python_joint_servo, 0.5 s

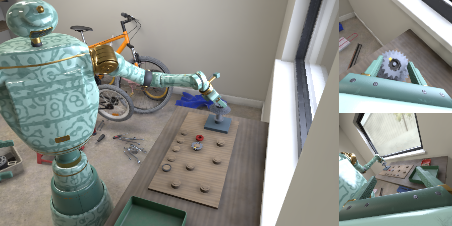R joints 22 48 -13 114 -73 73 -70, 401 -153 351, 7 99 -7, 98 -9 -19, 110. L joints -31 41 58 96 45 -89 -105, 158 794 168, 5 69 -72, 99 -10 -3, 67. Torso joints 437. Base. Camera 1153 25 919, -75 35 -56, 43 90 0
right.servo_j([0.392, 0.838, -0.231, 1.988, -1.273, 1.272, -1.215])
right.gripper.move(0.110)
left.servo_j([-0.542, 0.721, 1.016, 1.678, 0.778, -1.560, -1.837])
left.gripper.move(0.067)
torso.move(0.437)
base.move(0.000, 0.000, 0.000)

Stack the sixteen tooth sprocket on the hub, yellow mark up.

left.servo_j([-0.536, 0.717, 1.002, 1.670, 0.763, -1.553, -1.826])
left.gripper.move(0.057)
